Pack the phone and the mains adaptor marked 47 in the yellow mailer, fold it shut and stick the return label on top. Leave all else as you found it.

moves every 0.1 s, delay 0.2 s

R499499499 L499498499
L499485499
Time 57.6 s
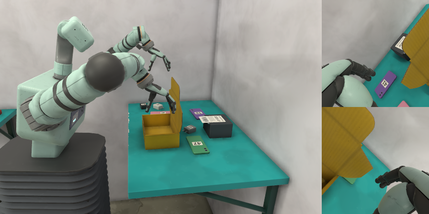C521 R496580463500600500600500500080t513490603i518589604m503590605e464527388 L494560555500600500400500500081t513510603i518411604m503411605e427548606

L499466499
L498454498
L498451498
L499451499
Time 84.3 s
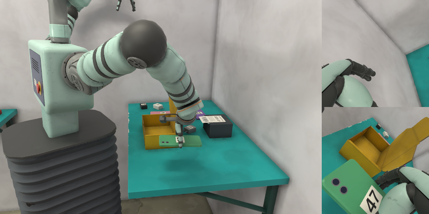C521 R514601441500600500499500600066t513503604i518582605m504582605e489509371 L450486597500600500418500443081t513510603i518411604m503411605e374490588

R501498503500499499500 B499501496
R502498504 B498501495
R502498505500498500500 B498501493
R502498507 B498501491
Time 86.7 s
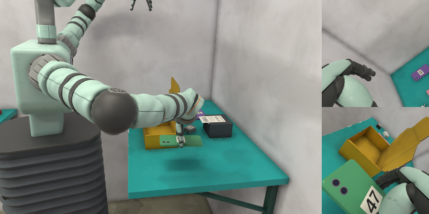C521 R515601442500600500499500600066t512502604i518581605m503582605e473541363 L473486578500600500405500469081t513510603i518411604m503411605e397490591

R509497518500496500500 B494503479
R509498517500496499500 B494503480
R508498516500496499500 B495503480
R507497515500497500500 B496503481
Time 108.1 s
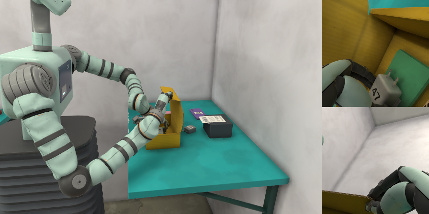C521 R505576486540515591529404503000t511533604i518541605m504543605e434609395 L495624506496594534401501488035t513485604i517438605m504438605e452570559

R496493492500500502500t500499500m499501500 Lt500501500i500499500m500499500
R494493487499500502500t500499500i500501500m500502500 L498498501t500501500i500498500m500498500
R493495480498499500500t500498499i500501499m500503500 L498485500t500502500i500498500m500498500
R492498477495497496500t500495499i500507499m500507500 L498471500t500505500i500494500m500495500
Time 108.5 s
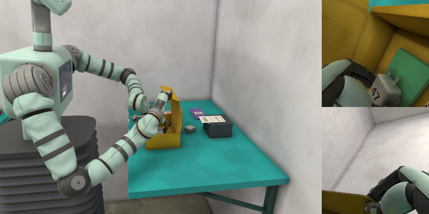C521 R504574483539517590531405504001t511530604i518544606m504545605e434608390 L495625506496594534401500488039t513488604i517436605m504436605e452570560

R497502481490495491500t501489500i500514499m499512500 L496458506t500510500i500489500m500489500e506475509
R502506488485493487500t501485501i500518500m499514500 L494452511500501500500t500508500
R505508492483491485500t501483501i500519501m499518500e524468476 L496463514500508498500
R506509493483491485500t501482501i500518501m500517501 L498479515500517495500
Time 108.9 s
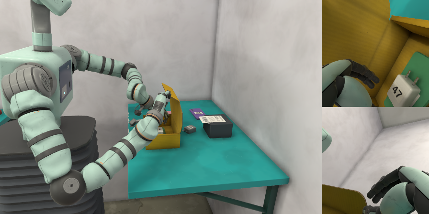C521 R503575475536523590521404516017t511523604i518553605m504553605e435602380 L494611508497594534401501488053t513494605i517428606m503428605e454564562

R506509493482491486500t501487500i500514500m500515500 L498489517499521494500
R505508492482492486500t501493500i500508500 L498492518499522493500
R505508492482492485500 L499493519500523492500
R505509492482491485500m500501500 L500494519500524492500
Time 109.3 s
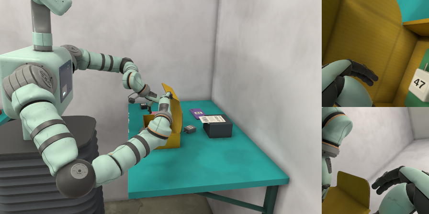C521 R506580471531542585492411546058t513504605i518575605m504575605e447584369 L494602516515594531402510518060t513497604i517425605m503425605e445559579

R505509492482491485500 L501494519499524493500
R505509492482492485500 L501494519499523493500
R505509492482492486500 L501495520499523493500
R505509492482491486500 L501495520499523493500
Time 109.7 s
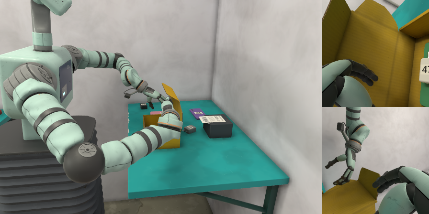C521 R509586467533556576466432565060t513503605i518576606m504576605e455571366 L495599524536591522417521551060t513497604i517425605m503425605e430553594

R505509492483491485500 L501494519498523493500
R504508493484492486500 L501495519498523493500
R502504495490496492500 L501495519499524493500
R500500498496499498500 L502494519499524493500
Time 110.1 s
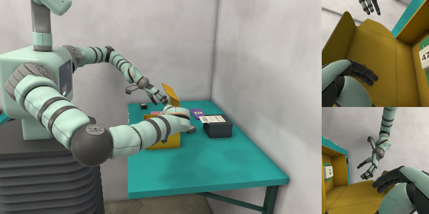C521 R511590464537566566447457573060t513503605i518576606m504576605e459563367 L496597531550587507439529574060t513497604i517425605m503424605e419547601

L503493518498523493500
R499499500500500500500 L503493519498523492500e509466494
L502493519499523492500
L501495519499523494500
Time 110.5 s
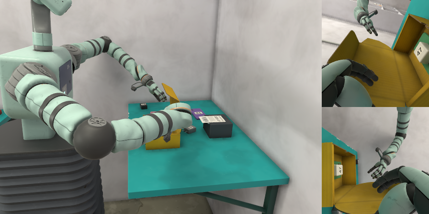C521 R512591463538568562443464574060t513503605i518576606m504576605e461559367 L498595539559580486473535590060t513497604i517425605m503424605e415533602

L502495519499523494500
L502494519500523493500
L502494518500524493500
L502494516499522494500
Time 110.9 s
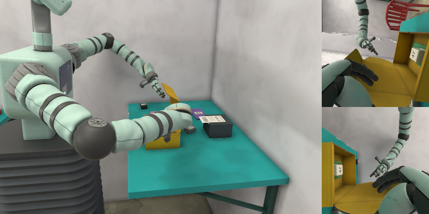C521 R512591463538568562443464574060t513503605i518576606m504576605e461559367 L499593549558572462515536592060t513497604i517425605m503424605e420528599

L501496509499513497500
hold
L498498499
hold
